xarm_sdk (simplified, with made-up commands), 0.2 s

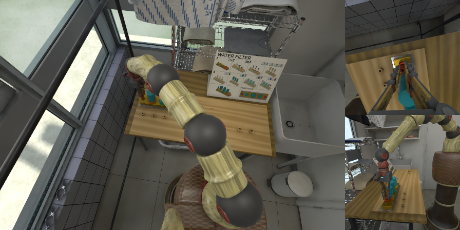R 664 443 116, 1 1 -100, 96 -27 0, 12. Base. Camera 40 199 1070, 44 2 -90, 5 -100 0
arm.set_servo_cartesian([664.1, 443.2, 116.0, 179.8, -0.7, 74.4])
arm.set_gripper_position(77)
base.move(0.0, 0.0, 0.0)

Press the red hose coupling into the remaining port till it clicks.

arm.set_servo_cartesian([660.9, 441.2, 101.8, 180.0, -0.5, 74.4])
arm.set_gripper_position(2)
base.move(0.1, 0.1, 0.0)
